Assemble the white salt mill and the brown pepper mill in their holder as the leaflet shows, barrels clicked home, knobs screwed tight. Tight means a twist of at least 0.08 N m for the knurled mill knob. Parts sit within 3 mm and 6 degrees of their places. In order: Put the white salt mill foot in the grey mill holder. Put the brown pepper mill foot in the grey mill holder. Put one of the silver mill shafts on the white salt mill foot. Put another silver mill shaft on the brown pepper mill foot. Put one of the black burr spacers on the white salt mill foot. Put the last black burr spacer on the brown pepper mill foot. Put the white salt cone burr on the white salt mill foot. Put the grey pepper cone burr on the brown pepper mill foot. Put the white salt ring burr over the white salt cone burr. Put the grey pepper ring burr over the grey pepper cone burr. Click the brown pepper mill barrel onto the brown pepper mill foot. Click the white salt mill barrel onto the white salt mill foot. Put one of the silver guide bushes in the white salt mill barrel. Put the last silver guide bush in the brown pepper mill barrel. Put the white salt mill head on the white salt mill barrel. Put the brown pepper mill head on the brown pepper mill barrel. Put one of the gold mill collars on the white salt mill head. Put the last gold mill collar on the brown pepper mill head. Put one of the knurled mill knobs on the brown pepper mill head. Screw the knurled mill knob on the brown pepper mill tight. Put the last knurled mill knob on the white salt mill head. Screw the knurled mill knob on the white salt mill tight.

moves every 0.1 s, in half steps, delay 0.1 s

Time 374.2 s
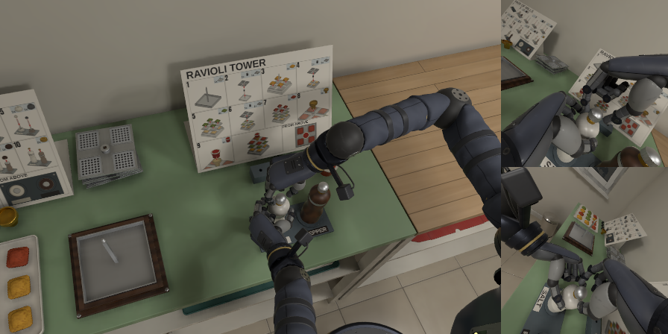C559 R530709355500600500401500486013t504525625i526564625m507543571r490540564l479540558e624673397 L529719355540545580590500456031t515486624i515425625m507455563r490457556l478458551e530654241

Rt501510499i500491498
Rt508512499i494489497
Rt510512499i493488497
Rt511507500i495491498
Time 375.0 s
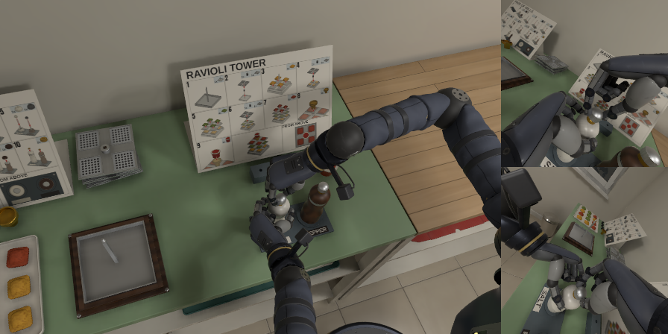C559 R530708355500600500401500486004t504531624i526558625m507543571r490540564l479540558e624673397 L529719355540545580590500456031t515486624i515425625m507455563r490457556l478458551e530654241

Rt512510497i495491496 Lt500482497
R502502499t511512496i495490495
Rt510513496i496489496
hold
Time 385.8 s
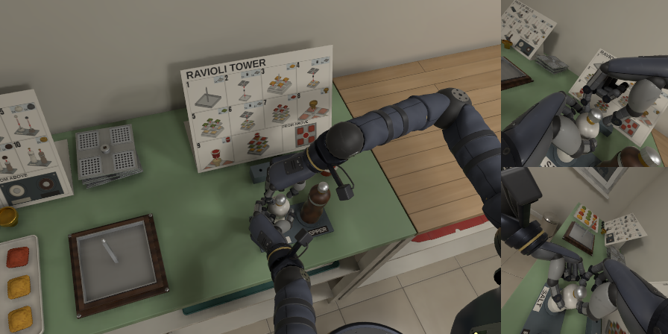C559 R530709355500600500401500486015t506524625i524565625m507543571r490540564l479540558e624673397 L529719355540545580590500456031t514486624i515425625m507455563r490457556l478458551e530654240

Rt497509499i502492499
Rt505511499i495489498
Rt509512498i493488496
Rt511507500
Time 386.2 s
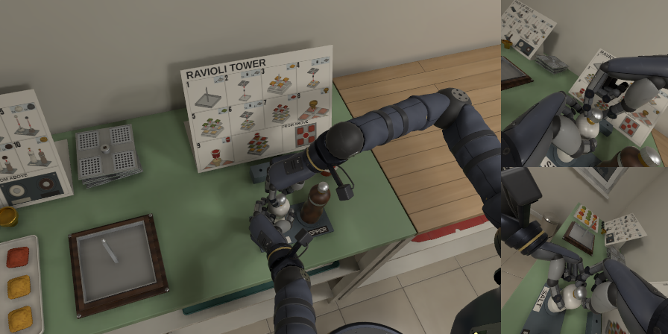C559 R530709355500600500401500486001t501534624i529557625m507543571r490540564l479540558e624673397 L529719355540545580590500456031t514486624i515425625m507455563r490457556l478458551e530654240

Ri495491497
Rt511507499i495492497
Rt511508498i494492496
Rt511508497i493491495
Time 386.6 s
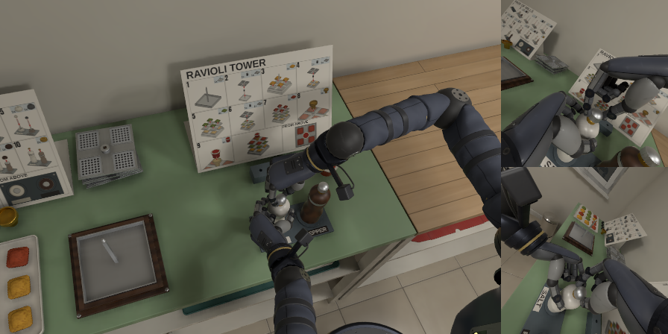C559 R530709355500600500401500486004t504532625i527558626m507543571r490540564l479540558e624673397 L529719355540545580590500456031t514486624i515425625m507455563r490457556l478458551e530654240

Rt511509497i493491496
Rt511510497i494490496
Rt510512496i496489496
Rt509513496
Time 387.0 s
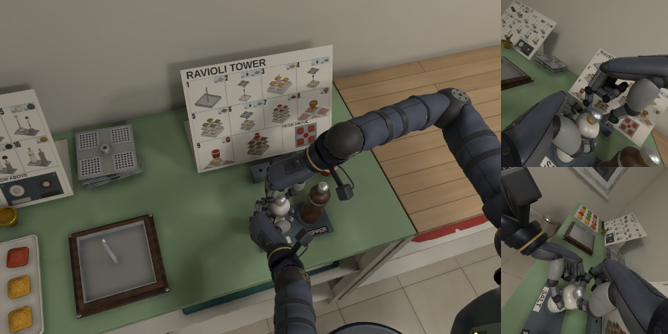C559 R530709355500600500401500486009t511528625i518562625m507543571r490540564l479540558e624673397 L529719355540545580590500456031t514486624i515425625m507455563r490457556l478458551e530654240

Rt503499500i498501500
Rt501496500i499504500
Rt500496500i500505500
Rt497497500i503503500
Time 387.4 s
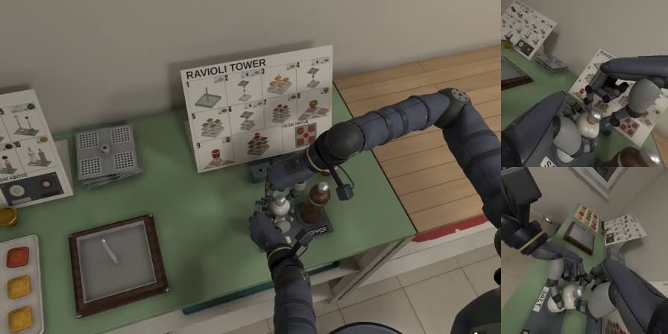C559 R530709355500600500401500486014t515525624i516565625m507543571r490540564l479540558e624673397 L529719355540545580590500456031t514486624i515425625m507455563r490457556l478458551e530654240

Rt491500500i509500500
Rt486504500i513495500
Rt486507500i512493500
Rt494508499i506492499
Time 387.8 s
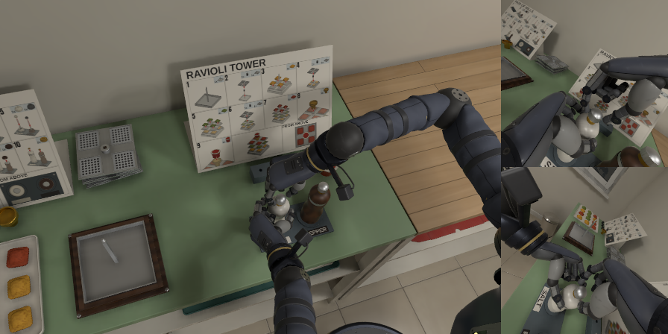C559 R530709355500600500401500486013t504525625i527564625m507543571r490540564l479540558e624673397 L529719355540545580590500456031t514486624i515425625m507455563r490457556l478458551e530654240

Rt502510499i498490498
Rt509512499i494488497
Rt509512499i493488497
Rt510507499i494492497
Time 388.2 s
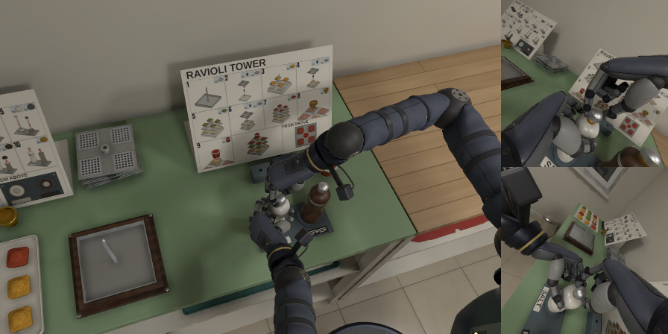C559 R530709355500600500401500486001t502534624i529556625m507543571r490540564l479540558e624673397 L529719355540545580590500456031t514486624i515425625m507455563r490457556l478458551e530654240

Rt510507499
Rt511507498i494492496
Rt511508498i494491496
Rt512509497i494491495
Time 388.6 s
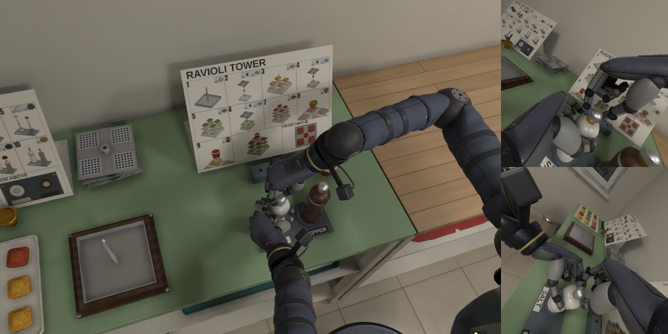C559 R530709355500600500401500486005t505531624i525559625m507543571r490540564l479540558e624673397 L529719355540545580590500456031t514486624i515425625m507455563r490457556l478458551e530654240

Rt511510497i494490496
Rt511512497i495489496
Rt509513496
Rt507513496i499488496
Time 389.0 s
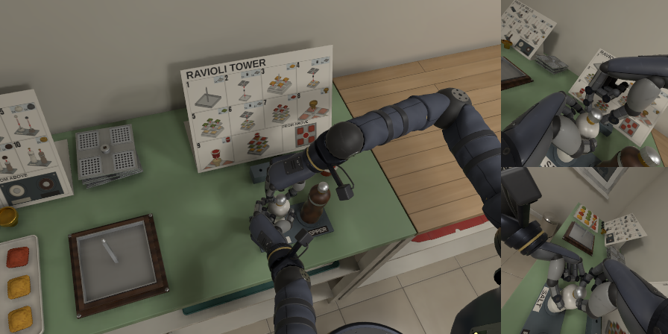C559 R530709355500600500401500486010t513528625i517562625m507543571r490540564l479540558e624673397 L529719355540545580590500456031t514486624i515425625m507455563r490457556l478458551e530654240

Rt501498499i498502499
Rt500495500i499505500
Rt498496500i501505500
Rt493498500i506502500
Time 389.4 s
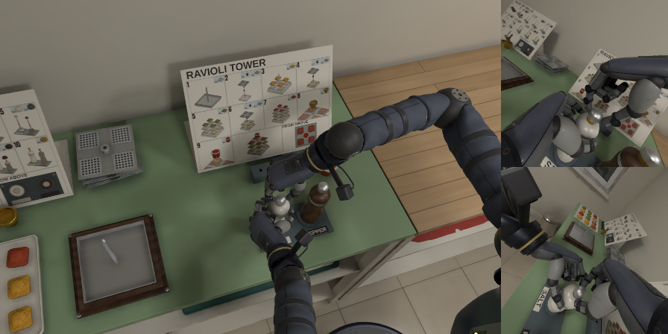C559 R530709355500600500401500486015t515525624i515565625m507543571r490540564l479540558e624673397 L529719355540545580590500456031t514486624i515425625m507455563r490457556l478458551e530654240

Rt488503500i512497500
Rt486507500i514493500
Rt491508500i509492500
Rt499509500i501492499
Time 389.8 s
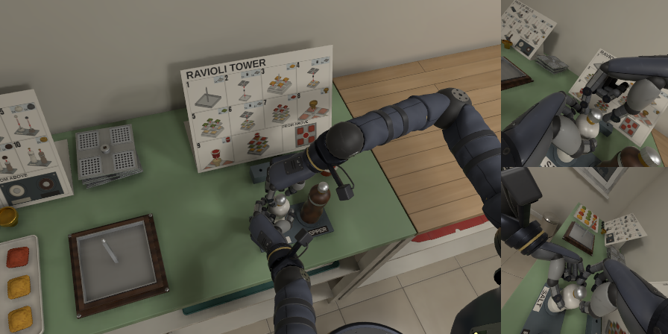C559 R530709355500600500401500486010t501528624i530562625m507543571r490540564l479540558e624673397 L529719355540545580590500456031t514486624i515425625m507455563r490457556l478458551e530654240

Rt507511499i495489497
Rt510512498i493488496
Rt510507499i494491497
Rt510506499
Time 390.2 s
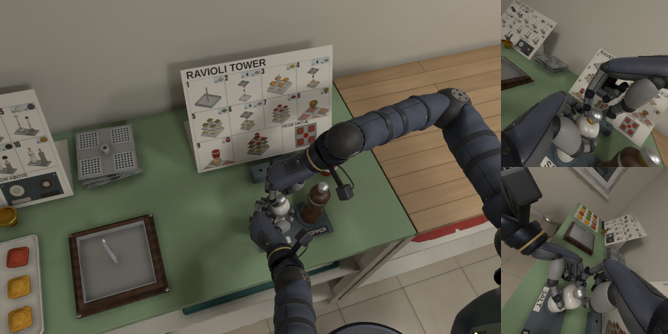C559 R530709355500600500401500486001t502534624i529557625m507543571r490540564l479540558e624673397 L529719355540545580590500456031t514486624i515425625m507455563r490457556l478458551e530654240

Rt510507499i494491497
Rt511508498i494491496
Rt511509497i494491495
Rt511510496i494490495
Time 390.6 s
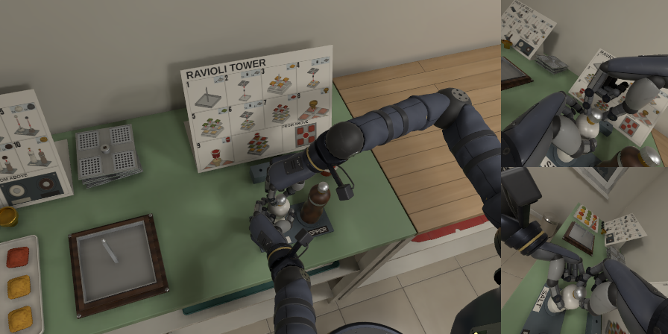C559 R530709355500600500401500486006t506530625i525559626m507543571r490540564l479540558e624673397 L529719355540545580590500456031t514486624i515425625m507455563r490457556l478458551e530654240

Rt511511497i495489496
R502500499t510512496i496489496
Ri497488496
Rt502499500i497501500
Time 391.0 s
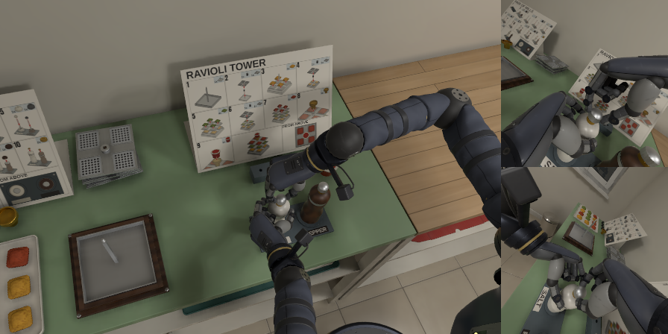C559 R530709355500600500401500486010t514528624i517562625m507543571r490540564l479540558e624673397 L529719355540545580590500455031t514486624i515425625m507455563r490457556l478458551e530654240

Rt501496500i499504500
Rt500496500i501505500
Rt495497500i504503500
Rt490501500i510499500
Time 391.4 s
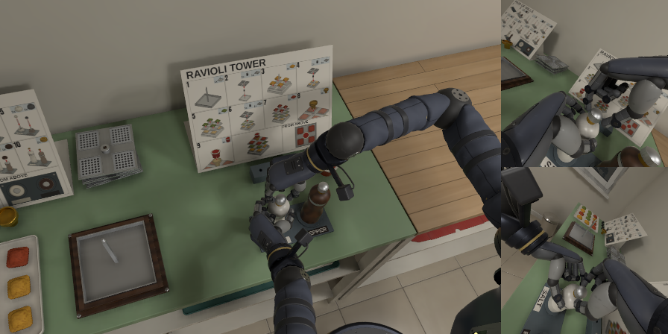C559 R530709355500600500401500486016t515524624i516566625m507543571r490540564l479540558e624673397 L529719355540545580590500456031t514486624i515425625m507455563r490457556l478458551e530654240

Rt486505500i513495500
Rt488507500i512493500
Rt495508499i504492499
Rt504511499i497490498
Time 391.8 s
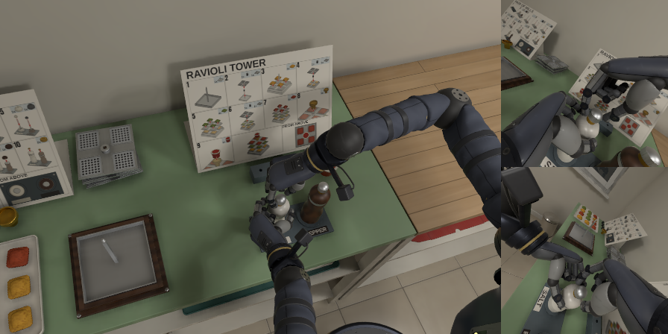C559 R530709355500600500401500486008t500529624i531561625m507543571r490540564l479540558e624673397 L529719355540545580590500456031t514486624i515425625m507455563r490457556l478458551e530654240

Rt509513498i493487496
Rt511508500i494490497
hold
Rt510506499i494491496
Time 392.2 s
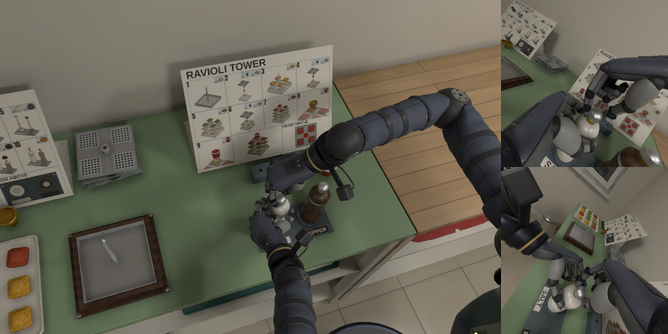C559 R530709355500600500401500486002t503533624i529557625m507543571r490540564l479540558e624673397 L529719355540545580590500456031t514486624i515425625m507455563r490457556l478458551e530654240

Rt511507498i494491496
Ri493491496
Rt511509497i493491496
Rt511511497i494490496
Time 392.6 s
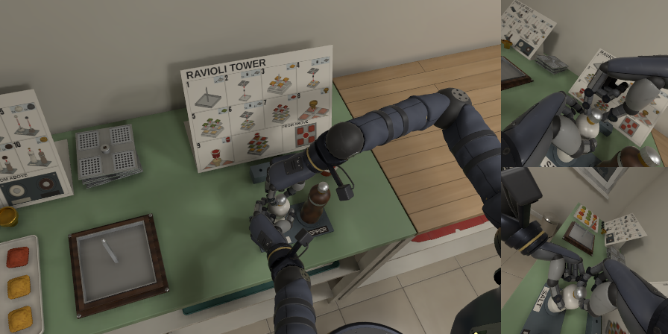C559 R530709355500600500401500486007t507530625i524560625m507543571r490540564l479540558e624673397 L529719355540545580590500456031t514486624i515425625m507455563r490457556l478458551e530654240

Rt510512496i495489495
Rt509513496
Rt503500499i498500499
Rt501497500i500503500
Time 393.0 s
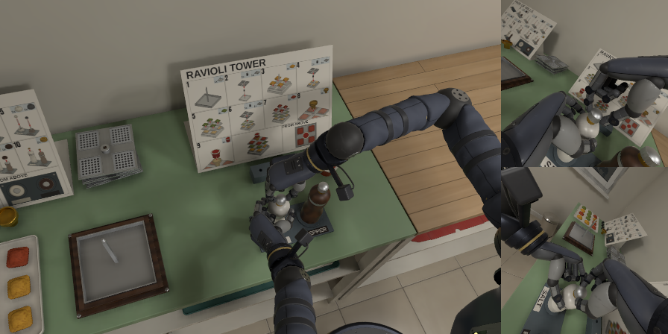C559 R530709355500600500401500486010t515528624i515562625m507543571r490540564l479540558e624673397 L529719355540545580590500456031t514486624i515425625m507455563r490457556l478458551e530654240

Rt500495500i500504500
Rt497497500i502503500
Rt492499500i508501500
Rt487504500i513497500
